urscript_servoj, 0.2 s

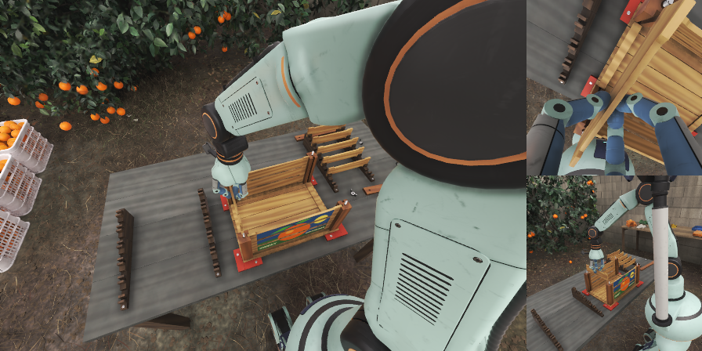R joints -22 9 114 1 48 111, 377 164 228, 0 6 -100, 0 -100 -6, 2, tips 0 -13 147, 5 5 146, -6 5 145. Torso joints 277. Base. Head -18 52. Camera 44 186 721, 59 -20 -79, -32 -95 0
servoj([-0.3762, 0.1508, 1.9933, 0.0104, 0.8464, 1.9386])
rq_move(251)
set_thumb([0.000, -0.013, 0.147])
set_index([0.005, 0.005, 0.146])
set_middle([-0.006, 0.005, 0.145])
set_torso([0.277])
set_base([0.000, 0.000, 0.0000])
set_head([-0.3221, 0.9052])

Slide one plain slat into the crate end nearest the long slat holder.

servoj([-0.3722, 0.1738, 2.0119, 0.0165, 0.8025, 1.9328])
rq_move(255)
set_thumb([0.000, 0.001, 0.139])
set_index([-0.009, -0.005, 0.135])
set_middle([0.009, -0.005, 0.135])
set_base([0.000, 0.000, 0.0001])
set_head([-0.3208, 0.9050])
